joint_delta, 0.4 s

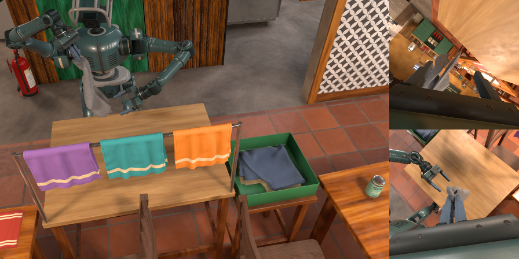R joints 138 32 -89 81 -53 89 4, 434 -75 1308, 29 41 -86, 82 -57 1, 5. L joints 107 53 -118 107 -13 38 124, 442 66 1010, 0 -91 -41, 87 20 -45, 89. Torso joints 350. Base. Camera 1953 112 2242, -70 17 -69, 22 98 1

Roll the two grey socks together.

R518502481515497490541495 L516487495504495490520500 T501 B500500500
